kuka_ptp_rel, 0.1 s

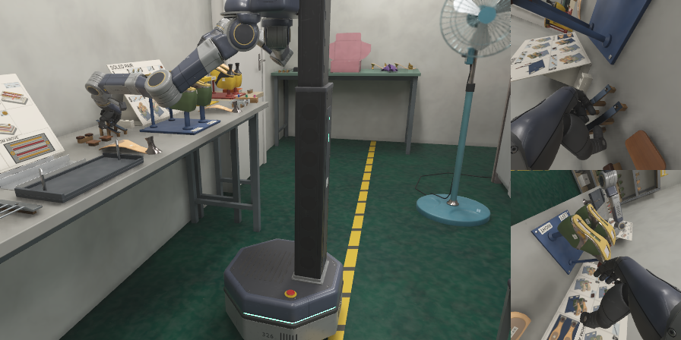R joints 75 75 -54 97 106 -89 -79, 464 -308 1123, 50 0 -86, 0 100 0, 70, tips 15 4 124, 21 89 125, 4 89 125, -13 90 122, -27 90 109. L joints 31 61 -59 45 87 -62 -103, 678 188 882, 48 -1 -87, 0 100 -1, 11, tips 17 -28 106, 18 -65 107, 6 -43 74, -10 -40 66, -22 -39 60. Torso joints 600. Base. Camera -380 1421 1203, 31 -89 -32, -95 -32 -3

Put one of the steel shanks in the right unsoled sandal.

R: GRIP(70.4)
L: GRIP(11.3)
